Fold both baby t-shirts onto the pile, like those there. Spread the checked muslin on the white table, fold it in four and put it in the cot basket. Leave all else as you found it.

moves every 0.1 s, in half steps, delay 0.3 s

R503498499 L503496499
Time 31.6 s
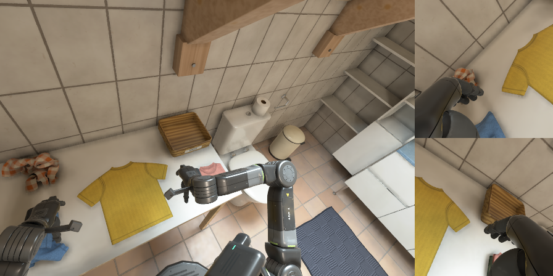C550 R520686338500600500468500595096t515488623i521606624m504606625r487607622l472604602e603646340 L423695301500600500532500405096t515512623i521394624m504394625r487393622l472396602e423687211

hold
R502502494495500502500
R501510487490500504500 L503498499
R501518481482500506500
R500524474474500506500e507520509
R499528465466500509500e510520508
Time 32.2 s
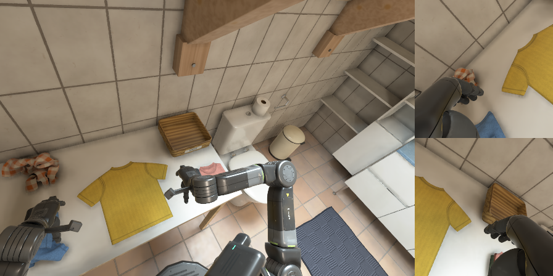C550 R520687337499600496468503595096t515488623i521606624m504606625r487607622l472604602e604647341 L423695301500600500532500405096t515512623i521394624m504394625r487393622l472396602e423687211

R497530455459500511500e512528512
R498528447451502514500e516536513
R497524440442506515500e522542516
R498518432435508516500e522550516
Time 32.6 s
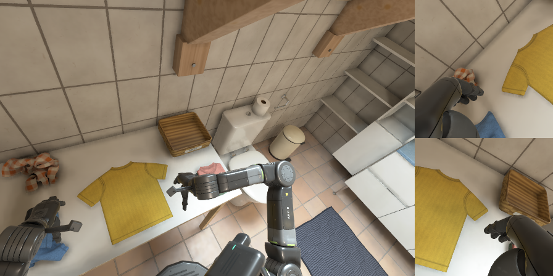C550 R519693329493596473468523592096t515488623i521606624m504606625r487607622l472604602e606652343 L423695301500600500532500405096t515512623i521394624m504394625r487393622l472396602e423687211

R496506427429510518500e524554515
R494490426423514518500e525556513
R493474428414520518500e528558510
R492456436411524517500e534558508
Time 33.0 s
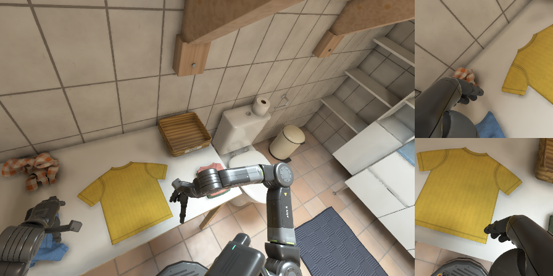C550 R518697316483578440468553578096t515488623i521606624m504606625r487607622l472604602e609659345 L423695301500600500532500405096t515512623i521394624m504394625r487393622l472396602e423687211

R492438447407526515500e535554504
R488418460401530515500e534556501
R486402481396534510500e530554500
R485394505393536507500e529548497
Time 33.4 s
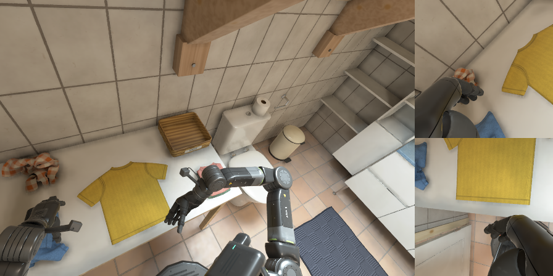C550 R515689301465528411468586540096t515488623i521606624m504606625r487607622l472604602e616670347 L423695301500600500532500405096t515512623i521394624m504394625r487393622l472396602e423687211

R485390531393536503500e526540496
R485392552390536499500e524532495
R485404572388536494500e519528495
R489424589386536487500e519524495
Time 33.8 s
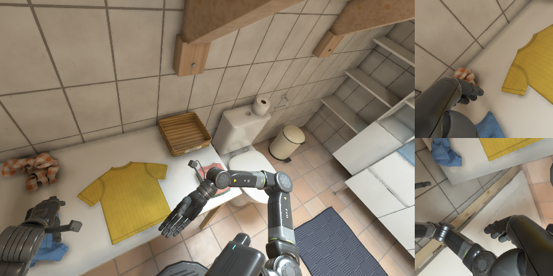C550 R510663301441455433464589472096t515488623i521606624m504606625r487607622l472604602e624682347 L423695301500600500532500405096t515512623i521394624m504394625r487393622l472396602e423687211

R490446600386534482500e519520495
R493474605385534480500e515518495
R498504603387532474500
R502536594389528471500
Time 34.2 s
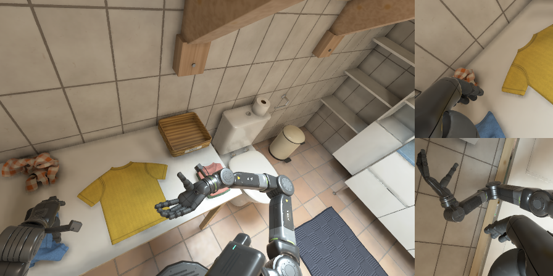C550 R506647317428432491457555428096t515488623i521606624m504606625r487607622l472604602e627686346 L423695301500600500532500405096t515512623i521394624m504394625r487393622l472396602e423687211

R507560581392526468500e513516495
R514582565395526465500e510516496
R522596542399524462500e512512496
R530606521406522461500e512512496
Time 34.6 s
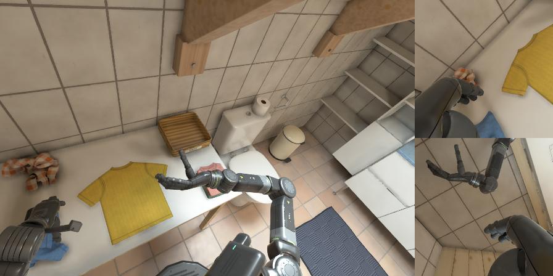C550 R505651341422466552445499417096t515488623i521606624m504606625r487607622l472604602e630688345 L423695301500600500532500405096t515512623i521394624m504394625r487393622l472396602e423687211

R538608503411520458500e513508495
R543608486418518457500e509506495
R550600469425516456500e509506495
R556592459432512456500e509506495
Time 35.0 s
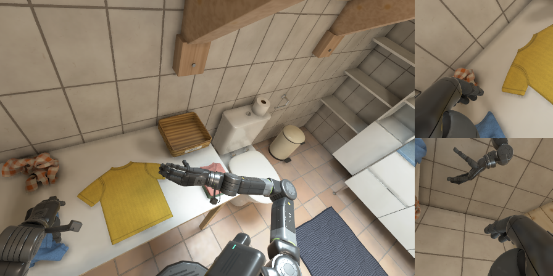C550 R510674350432531566427465441096t515488623i521606624m504606625r487607622l472604602e633691344 L423695301500600500532500405096t515512623i521394624m504394625r487393622l472396602e423687211

R559580453440512457500e508504497
R561570448446510458500e507504499
R559556447452508460500e505502498
R558544450459506463500e503502497
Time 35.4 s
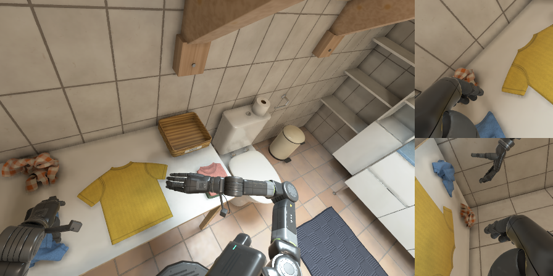C550 R521697342456579543411467469096t515488623i521606624m504606625r487607622l472604602e635693343 L423695301500600500532500405096t515512623i521394624m504394625r487393622l472396602e423687211

R554534453466504466500e501502498
R549526460473504471500e503502499
R540518467479502478500e503500499
R532512475484502482500e503500499
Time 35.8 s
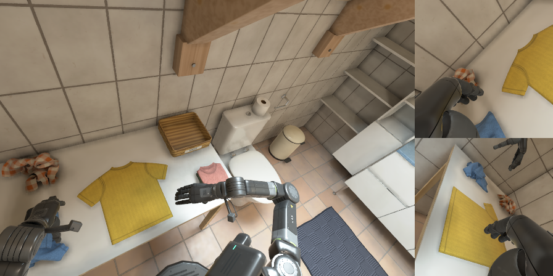C550 R534710331482597516403485482096t515488623i521606624m504606625r487607622l472604602e637694342 L423695301500600500532500405096t515512623i521394624m504394625r487393622l472396602e423687211

R523508481488502486500
R515504489
R506500496497500497500
R503498499
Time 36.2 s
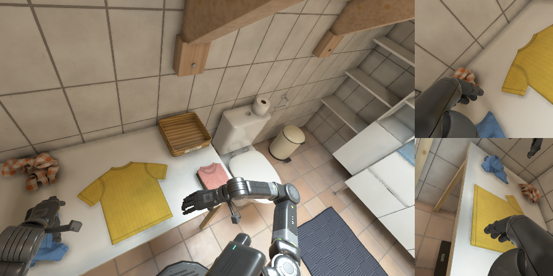C550 R542714324498600502401498485096t515488623i521606624m504606625r487607622l472604602e638694342 L423695301500600500532500405096t515512623i521394624m504394625r487393622l472396602e423687211

hold
hold
hold
hold
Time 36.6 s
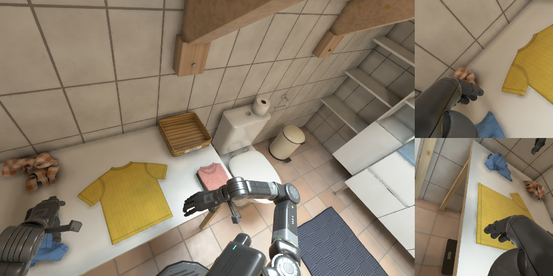C550 R543714323500600500401500486096t515488623i521606624m504606625r487607622l472604602e638694342 L423695301500600500532500405096t515512623i521394624m504394625r487393622l472396602e423687211

R504496500
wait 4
L501502503501500498500
L500510506502502494500
L496518514502504490500e499530513
L498526521504506486500e500542522
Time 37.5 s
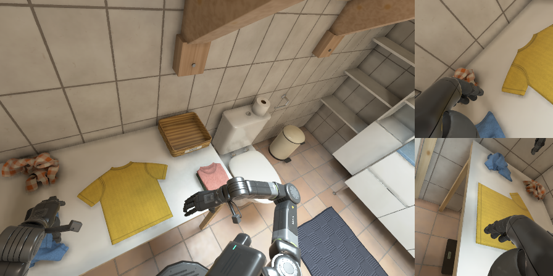C550 R544714323500600500401500486096t515488623i521606624m504606625r487607622l472604602e638694342 L423695301500600500532500405096t515512623i521394624m504394625r487393622l472396602e423687211

R503498499 L500534530505510483500e501550529
L506544542507512479500e503558538
L514552554507516477500e507564551
L526554567507520477500e510568565
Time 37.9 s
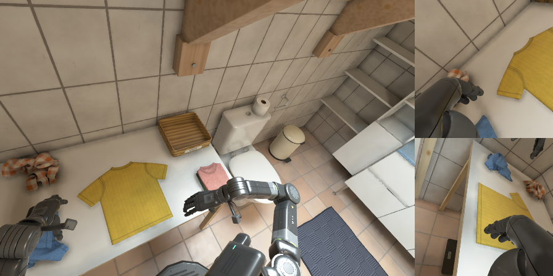C550 R543714323500600500401500486096t515488623i521606624m504606625r487607622l472604602e638694342 L422701305510599502527499404096t515512623i521394624m504394625r487393622l472396602e423695215

L540556580507524477500e515566578
L560556595507528477500
L581550608509534480500
L601542616510538482500e536544617
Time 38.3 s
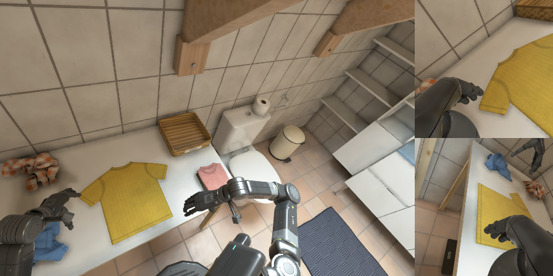C550 R544714323500600500401500486096t515488623i521606624m504606625r487607622l472604602e638694342 L426711317526597504516500401096t515512623i521394624m504394625r487393622l472396602e424705224

L623532621510542487500e541530624
L641520620510546491500e550514629
L657508616512548496500e558498631
L669494608512548503500e565482629
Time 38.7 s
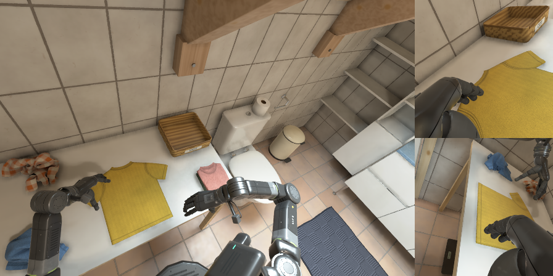C550 R544714323500600500401500486096t515488623i521606624m504606625r487607622l472604602e638694342 L444721340540592501491505401096t515512623i521394624m504394625r487393622l472396602e429717246

L674486592513548510500e570470623
L675480580513546514500e576460614
L666476563515544517500e579450601
L659474550516542520500e579444590
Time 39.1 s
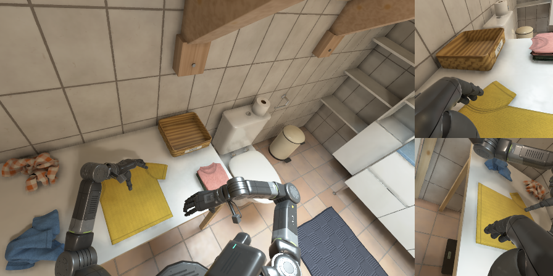C550 R544714323500600500401500486096t515488623i521606624m504606625r487607622l472604602e638694342 L477723363540591492457511410096t515512623i521394624m504394625r487393622l472396602e441716273

L643474536515538521500e577440576
L624478526514534523500e574442561
L607478519514530523500e570444549
L590484514513524521500e560452538
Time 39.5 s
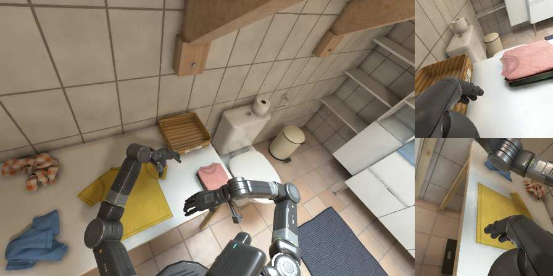C550 R544714323500600500401500486096t515488623i521606624m504606625r487607622l472604602e638694342 L513718377522597491427510432096t515512623i521394624m504394625r487393622l472396602e461703299

L570486508512518518500e549462527
L552488505509514515500e540470519
L534490501507510509500e528478512
L520494500504506506500
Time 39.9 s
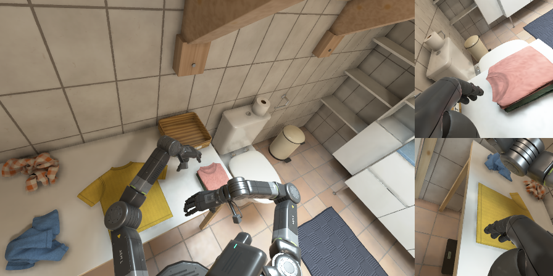C550 R544714323500600500401500486096t515488623i521606624m504606625r487607622l472604602e638694342 L531715381507600496416504447096t515512623i521394624m504394625r487393622l472396602e472694306

hold
hold
hold
hold
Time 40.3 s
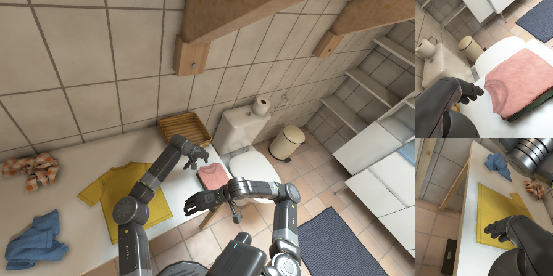C550 R544714323500600500401500486096t515488623i521606624m504606625r487607622l472604602e638694342 L537714382500600500412499452096t515512623i521394624m504394625r487393622l472396602e478690309

L500496496
L499494493
hold
hold
hold
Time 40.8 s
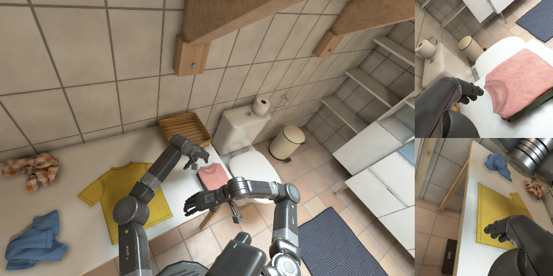C550 R544714323500600500401500486096t515488623i521606624m504606625r487607622l472604602e638694342 L538714381500600500412500452096t515512623i521394624m504394625r487393622l472396602e478689309

B501500501
B505504511
B513510529
B521516546
B526519555
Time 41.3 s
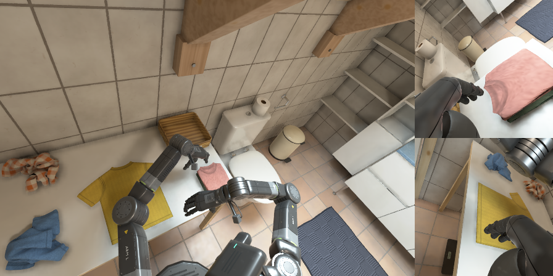C550 R544714323500600500401500486096t515488623i521606624m504606625r487607622l472604602e638694342 L537714381500600500412500452096t515512623i521394624m504394625r487393622l472396602e478689309

B525518553
B520514542
B511508523
hold
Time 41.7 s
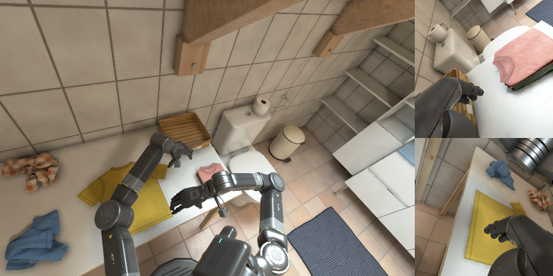C550 R526714326500600500403500474096t515488623i521606624m504606625r487607622l472604602e617694356 L513714383500600500418500442096t515512623i521394624m504394625r487393622l472396602e462690304

hold
hold
hold
hold
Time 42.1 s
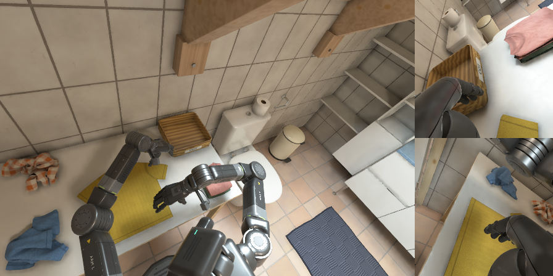C550 R513714327501600500406500467096t515488623i521606624m504606625r487607622l472604602e602694364 L495714383500600500423500436096t515512623i521394624m504394625r487393622l472396602e451689300

hold
hold
hold
hold
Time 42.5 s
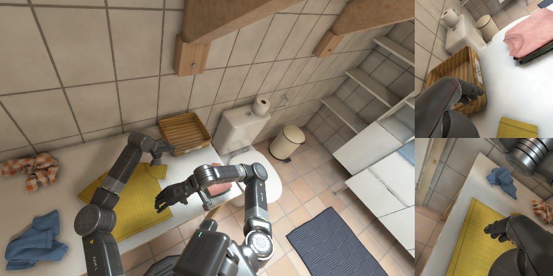C550 R514714327500600500406500467096t515488623i521606624m504606625r487607622l472604602e603694363 L496714383500600500423500436096t515512623i521394624m504394625r487393622l472396602e452689300

hold
R498504499500502500500t500501500r500498500l500499501 L500504500t500499500r500502500l500501501
R497510497500506500500t500508502i500496501m500498500r500495500l500497502 L500510500t500492502i500504501m500502500r500505500l500503502
R497514497500508500500t500502501i500498501r500498500l500499501 L502514501t500498501i500502501r500502500l500501501
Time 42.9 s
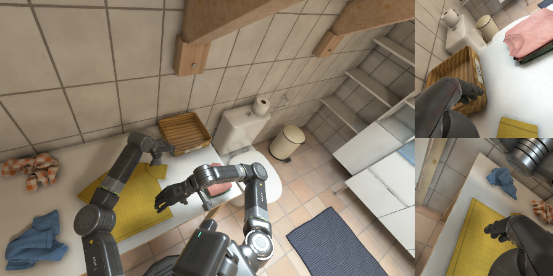C550 R514714327500600500406500467096t515488623i521606624m504606625r487607622l472604602e603694363 L496714383500600500423500436096t515512623i521394624m504394625r487393622l472396602e452689300

R497516497500508500500t500505501i500495501m500495500r500495500l500497501 L501516503t500495501i500505501m500505500r500505500l500503501
R496518498500508500500t500503500i500495500m500495500r500495500l500496502 L501518503t500497500i500505500m500505500r500505500l500504502
R496520498500510500500t500506500i500494500m500495500l500495502 L501520503t500495500i500506500m500505500l500505502
R496520498500512500500i500496500m500495500r500495500l500497501 L501520503t500496500i500504500m500505500r500505500l500503501
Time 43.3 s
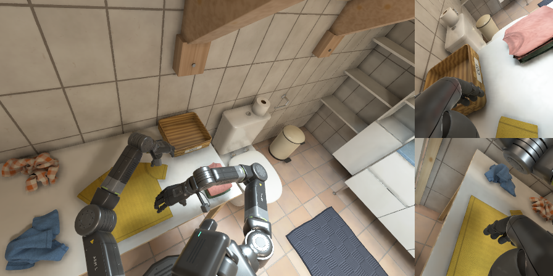C550 R514716327500600500404500471096t515492624i521603625m504605625r488603622l472602604e603695363 L497716383500600500423500436096t515508624i521397625m504396625r488397622l472398604e452690300

R496520498502512501500t500505500i500495500m500493500r500495500l500497501 L501520503t500495500i500505500m500507500r500505500l500503501
R496520498502512501500t500505500i500495500m500495500r500495500l500498501 L500520504t500495500i500505500m500505500r500505500l500502501
R496520498500512500500t500505500i500493500m500493500r500495500l499498501 L500520504t500493500i500507500m500507500r500505500l499502501
R496522498500512500500t500505500r500495500l499497501 L501522503r500505500l499503501
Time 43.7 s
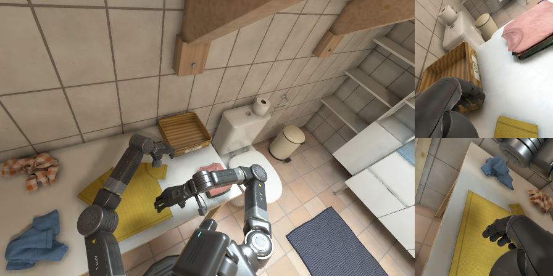C550 R513721327500600499402500478084t515498624i521596625m504598625r488597622l473593608e604697363 L497721385500600500423500436084t515502624i521404625m504402625r488403622l473407608e453693301

R496522498500514500500t500507500i500493500m500493500r500493500l500495500 L504520502t500494500i500507500m500507500r500507500l500505500
R496520498500514500500t500505500m500490500r500495500l500496500 L503520503m500506500l500504500
R497520497500514500500t500507500i500493500m500493500r500493500l500497500 L501518503t500494500i500507500m500507500r500507500l500503500
R497520497503514499500t500510500i500495500m500491500r500490500l500495500 L500520500t500490500i500505500m500510500r500510500l500505500
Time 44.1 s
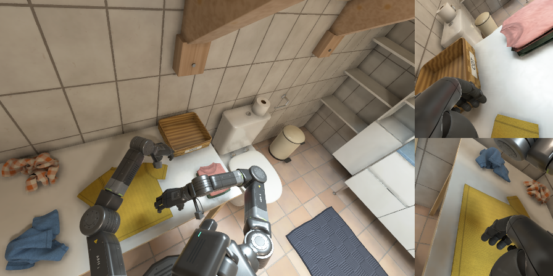C550 R512726328500600500401500487070t515504624i521589625m504590625r488590622l472588609e604699362 L497726386500600499423500436070t515495624i521411625m504410625r488410622l472412609e454695301

R496518498503514499500t500511500i500493500m500493500r500493500l500492500 L500518500t500489500i500507500m500507500r500507500l500508500
R498518499500514500500t500510500i500490500m500493500r500495500l500490500 L500518500t500489500i500510500m500510500r500509500l500509500
R499518497500514500500t500509500i500493500m500494500r500493500l500495500 L500516500t500490500i500507500r500507500l500505500
R499516497500514500500t500508500i500494500m500495500r500490500l500496500 L500516500t500492500i500505500m500507500r500505500l500504500
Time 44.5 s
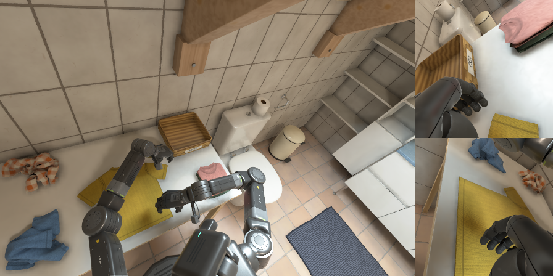C550 R512730328500600500400500497052t515514624i521581625m504580625r488580622l473582609e604702361 L498730387500600499423500436052t515487625i521419625m504420625r488420622l473418609e456697301

R499514497502512501500t500503500i500495500m500495500r500495500l500496500 L501514498t500497500i500505500m500505500r500505500l500504500
R499514497t500503500i500495500m500495500r500495500l500496500 L499514497t500497500i500505500m500505500r500505500l500504500
R499514497500502500500t500504499i500497500m500499500l500496500 L499512497t500497500i500502500m500501500l500504500
R499512497t501516496i500493498m500496499l500498500 L499510497t501486497i500506499m500503499
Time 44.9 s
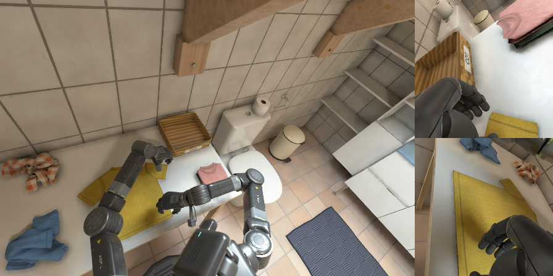C550 R512734328500600500400500508032t515525624i521571625m504572625r488570622l472573609e604705361 L498734387500600500423500436031t515475625i521428625m504429625r488428622l472426609e457699301

R501510498t500503500i500498500m500499500 L499508497t499500500i500501500m500501500
R501508498t500509498i500494499m500496499 L499508497t499503500i500501500
R499506497t499492502i500503501m500500501 L499508497
R499506497 L499506497
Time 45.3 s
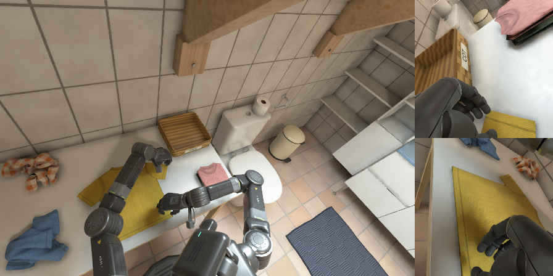C550 R512737328500600500400500509016t516535622i521565624m504568625r488568622l472570609e604707360 L498737387500600500423500436018t516467623i521434625m504433625r488432622l472430609e457701301

R499506497 L499504497
R499504497 L502504496
R499504497 L502504496
Rt500499500
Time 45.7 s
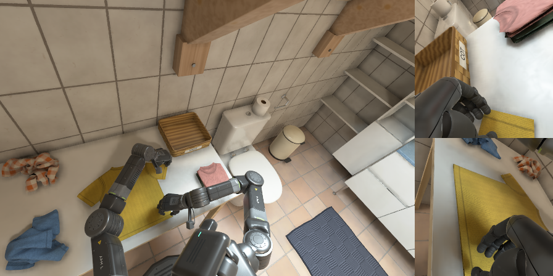C550 R512739328500600500400500509024t515529624i521567625m504568626r488568622l472570609e605708360 L498739387500600500423500436026t515474624i521433625m504433625r488432622l472430609e457702301

hold
hold
hold
hold
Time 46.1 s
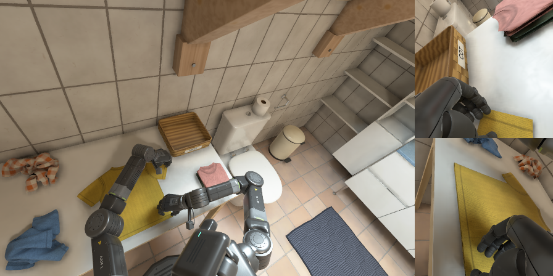C550 R512740328500600500400500509026t515527624i521567625m504568626r488568622l472570609e605708359 L498740387500600500423500436026t515474624i521433625m504433625r488432622l472430609e457702301

R497498497
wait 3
R502500496 L499500497503500499500
R502504496 L499504497
R502508496501500503500 L499506497501500498500
R501508498 L499508497502500496500
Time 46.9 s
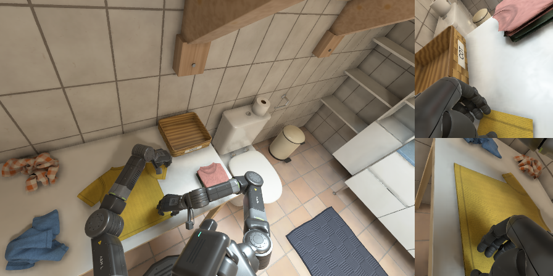C550 R511740328500600500400500509026t515527624i521567625m504568626r488568622l472570609e605708359 L498740387500600500423500436026t515474624i521433625m504433625r488432622l472430609e457702301

R501508498501500503500 L499508497
R501508498501500503500 L499508497503500499500
R502508496 L499506497503500499500
R501506498501500503500 L499506497
